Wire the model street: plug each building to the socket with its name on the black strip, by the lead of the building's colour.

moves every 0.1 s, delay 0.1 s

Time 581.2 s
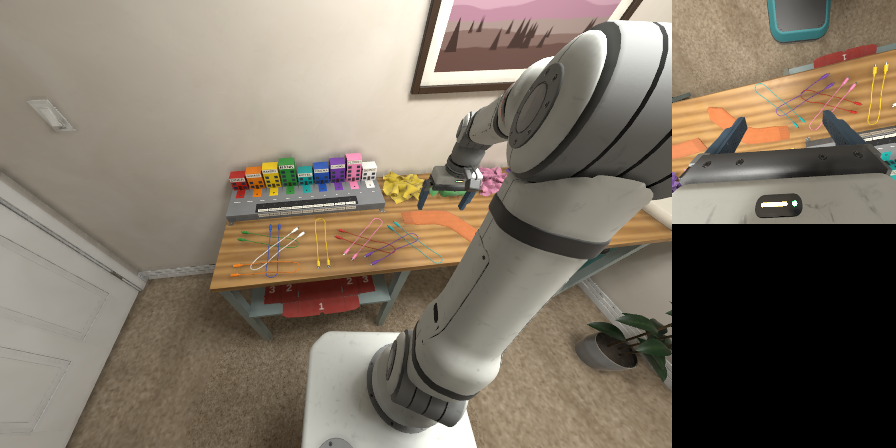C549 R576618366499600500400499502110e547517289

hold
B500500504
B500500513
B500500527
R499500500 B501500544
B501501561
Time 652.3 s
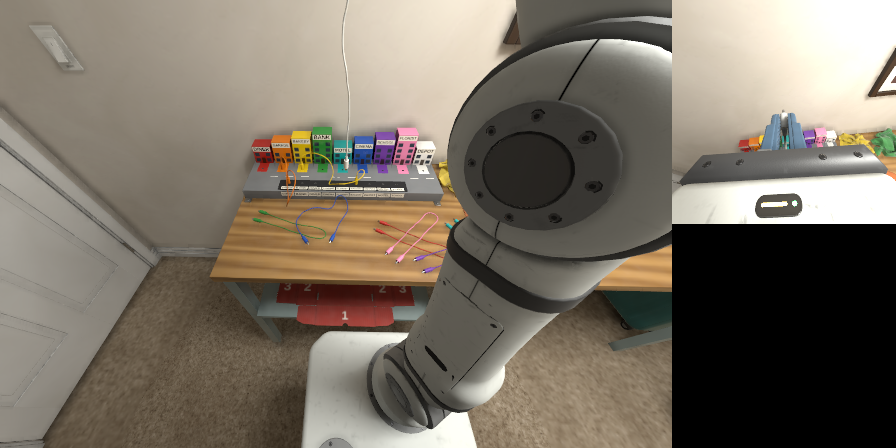C549 R506463377505541591600500495011e530515276

hold
hold
hold
hold
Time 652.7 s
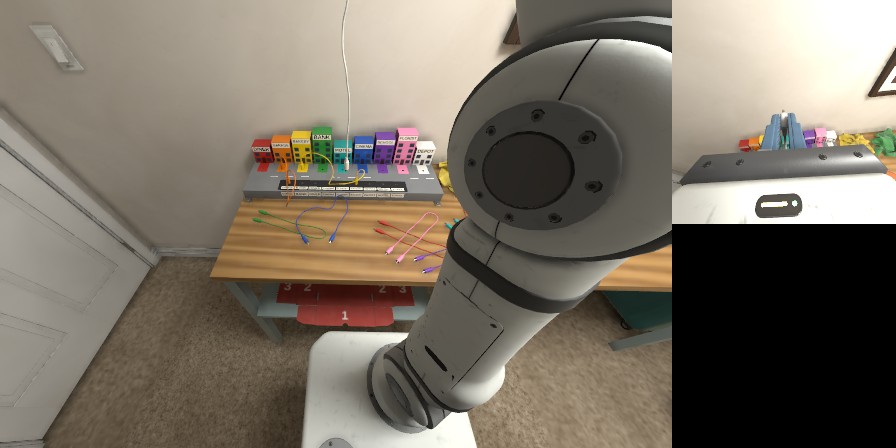C549 R506463377505541591600500495011e530515276

hold
hold
hold
hold
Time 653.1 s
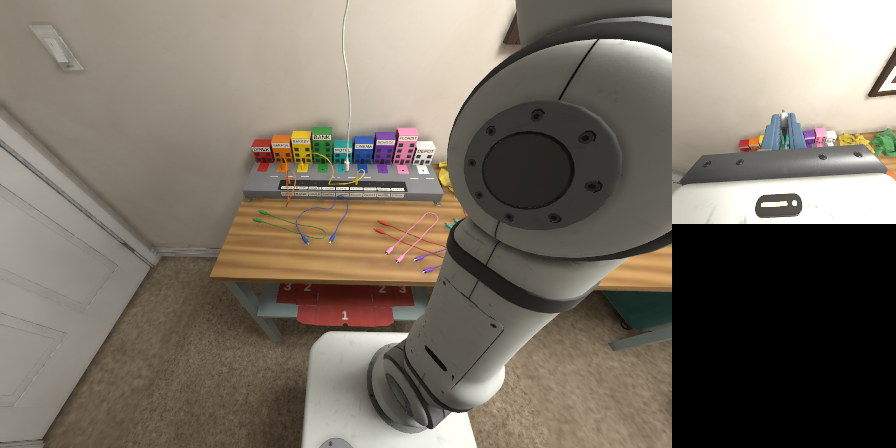C549 R506463377505541591600500495011e530515276

hold
hold
hold
hold
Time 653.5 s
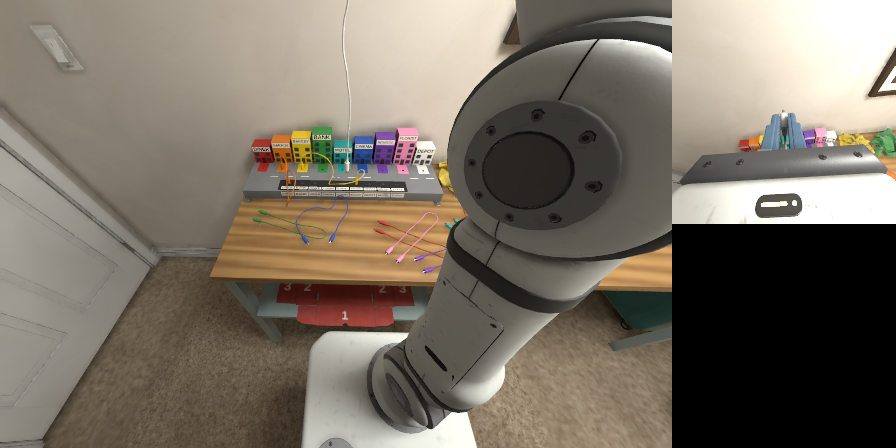C549 R506463377505541591600500495011e530515276

hold
hold
hold
hold
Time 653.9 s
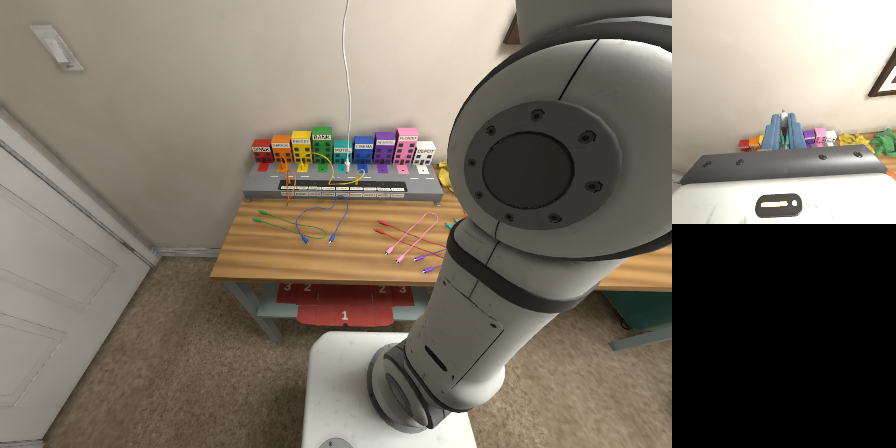C549 R506463377505541591600500495011e530515276

hold
hold
R502508496498500499500
R504518491495501498500
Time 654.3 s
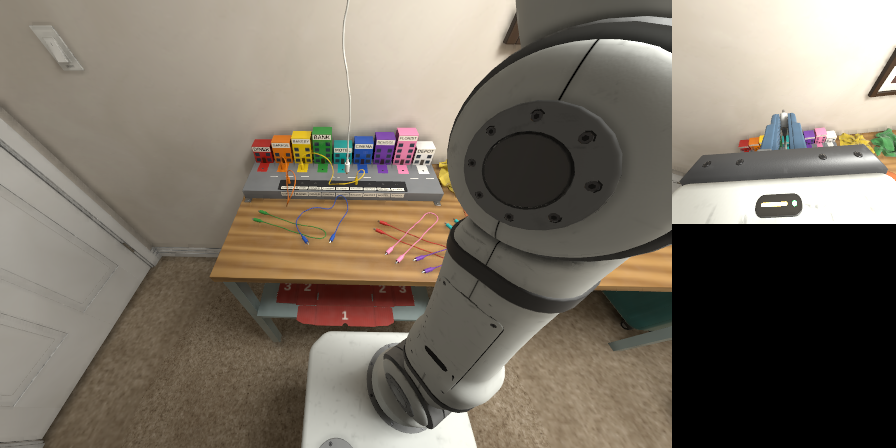C549 R507464377505542591600500495011e531514275

R508528483491502499500
R509537479488505500500
R511545477486509502500
R512549475485514505500
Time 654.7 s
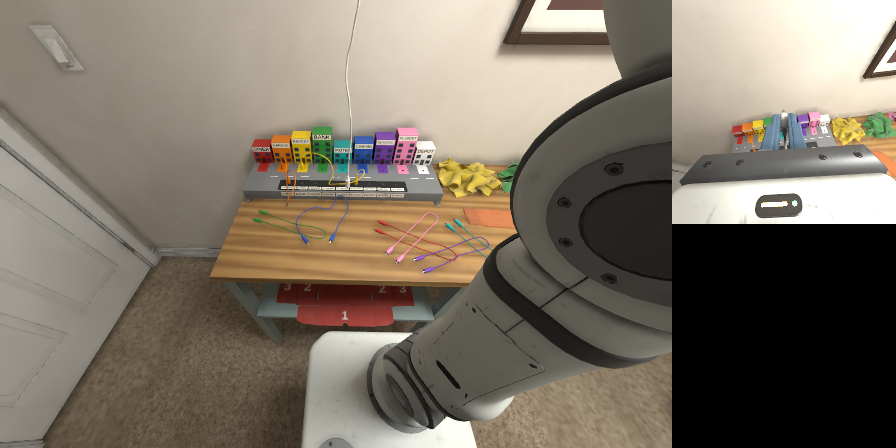C549 R510479369511554583599498488011e537514265

R512552475484519508500
R512552476484522509500
R511553480485523508500
R510554483486524507500
